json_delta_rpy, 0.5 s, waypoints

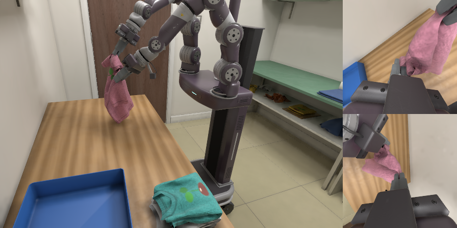R 518 -33 1135, 58 8 -81, 81 6 59, 3. L 532 63 1044, 71 -21 -67, -59 -69 -42, 6. Base. Camera 649 942 1326, -35 -82 -45, -93 37 5

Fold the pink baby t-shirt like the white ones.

{"right": {"position": {"x": -28.4, "y": -24.4, "z": 0.1}, "rotation": {"roll": -0.4, "pitch": 0.6, "yaw": -2.0}}, "left": {"position": {"x": -26.1, "y": 6.9, "z": 34.1}, "rotation": {"roll": 13.8, "pitch": 2.8, "yaw": -9.9}, "grip": 0.05}, "base": {"forward": 0.1, "left": 0.0, "turn_left": 0.0}}
